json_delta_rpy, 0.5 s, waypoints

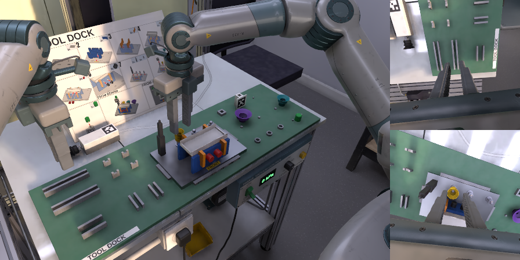R 591 42 957, 0 0 -100, 18 -98 0, 37. L 584 346 1015, 0 0 -100, -100 -8 0, 22. Base. Camera 60 400 1485, 60 -46 -65, -60 -80 2

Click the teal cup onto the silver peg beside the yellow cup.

{"right": {"position": {"x": -16.8, "y": -209.8, "z": 5.7}, "rotation": {"roll": 0.0, "pitch": 0.0, "yaw": -5.2}, "grip": 0.45}, "left": {"position": {"x": -0.1, "y": -0.9, "z": 0.2}}, "base": {"forward": -0.1, "left": 0.1, "turn_left": 0.0}}
